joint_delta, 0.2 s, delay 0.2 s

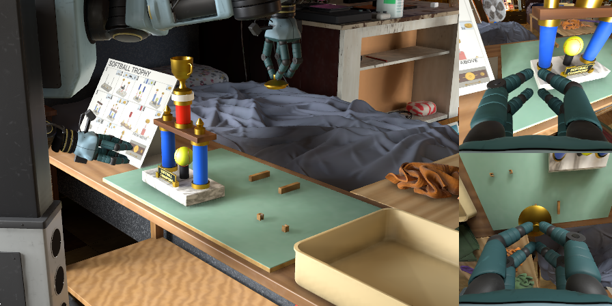R joints 65 115 -64 107 100 -90 -42, 295 -556 323, 1 -1 -100, 81 59 0, 5, tips 19 -10 129, 19 12 131, -19 4 130, -19 -5 130. L joints 64 14 -128 97 -54 -38 -146, 357 -148 96, 39 -86 -31, -91 -41 0, 5, tips 19 11 131, 19 -11 131, -19 -11 131, -19 12 131. Torso joints 780. Base. Camera -1317 -537 654, 95 6 -31, 7 -100 0

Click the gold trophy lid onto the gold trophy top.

R536411618629539382635495t500529481i500456463m500462464r500539464 L499500500499499500501501t500500500i500500500m500499501r500500500 B500500500
